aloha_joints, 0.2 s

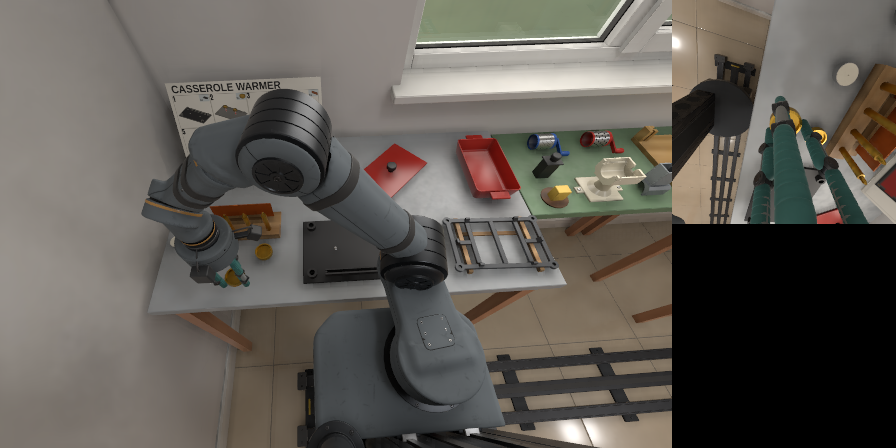R joints -7 -73 33 101 -14 54 -83, 282 388 868, 0 0 -100, 52 85 0, 45. Torso joints 700. Base. Head -4 58. Camera 9 164 1520, 53 -4 -85, -7 -100 0
[-0.116, -1.278, 0.573, 1.765, -0.250, 0.943, -1.450, 0.35, 0.700, 0.000, 0.000, 0.000, -0.071, 1.013]

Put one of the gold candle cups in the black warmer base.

[-0.117, -1.277, 0.572, 1.765, -0.251, 0.946, -1.450, 0.30, 0.700, 0.000, 0.000, 0.000, -0.072, 1.013]
